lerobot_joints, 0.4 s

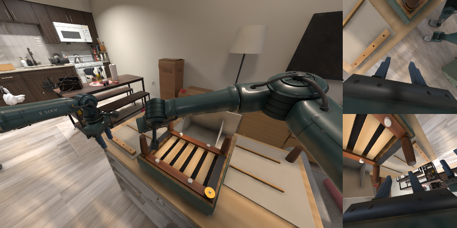R joints 106 7 -105 95 -115 62 -103, 520 96 265, 60 24 -76, -39 92 -1, 45. L joints 100 53 -106 85 -78 79 -59, 515 310 191, 1 -10 -99, -100 -1 0, 50. Torso joints 412. Base. Camera 119 1 583, 86 1 -52, 1 -100 0
{"right_j1.pos": 106.3, "right_j2.pos": 6.5, "right_j3.pos": -104.6, "right_j4.pos": 95.2, "right_j5.pos": -115.1, "right_j6.pos": 62.0, "right_j7.pos": -103.4, "right_grip.pos": 41, "left_j1.pos": 100.0, "left_j2.pos": 53.3, "left_j3.pos": -106.5, "left_j4.pos": 85.4, "left_j5.pos": -78.4, "left_j6.pos": 78.9, "left_j7.pos": -59.5, "left_grip.pos": 45, "t1.pos": 412.0, "forward.pos": 0.0, "left.pos": 0.0, "turn_left.pos": 0.0}

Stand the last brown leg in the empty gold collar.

{"right_j1.pos": 109.5, "right_j2.pos": 20.7, "right_j3.pos": -108.2, "right_j4.pos": 107.7, "right_j5.pos": -117.1, "right_j6.pos": 65.1, "right_j7.pos": -96.0, "right_grip.pos": 51, "left_j1.pos": 100.0, "left_j2.pos": 53.3, "left_j3.pos": -106.5, "left_j4.pos": 85.4, "left_j5.pos": -78.5, "left_j6.pos": 79.0, "left_j7.pos": -59.4, "left_grip.pos": 45, "t1.pos": 412.0, "forward.pos": 0.2, "left.pos": 0.2, "turn_left.pos": 0.0}
